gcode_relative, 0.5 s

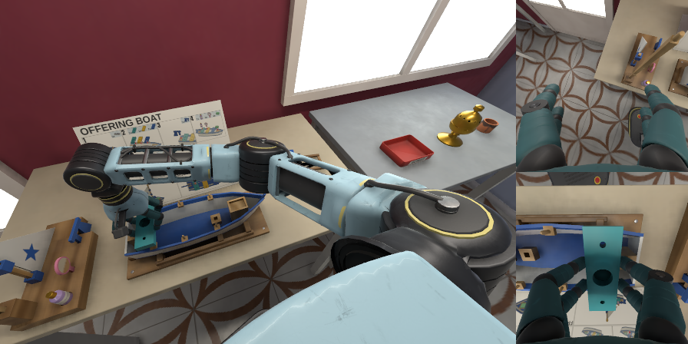R 485 52 123, 0 0 -100, 28 96 0, 37, tips 19 -26 130, 19 28 131, -19 27 131, -19 -26 131. L 401 450 355, 44 13 -89, 3 -99 -13, 112, tips 19 66 131, 19 -66 131, -19 -66 131, -19 66 131. Base. Camera 116 -43 616, 52 -38 -76, -59 -81 0

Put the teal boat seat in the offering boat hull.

T1 G91 G1 X-1.2 Y-2.1 Z-5.7 A0.3 B-0.2 C0.0 S22.4
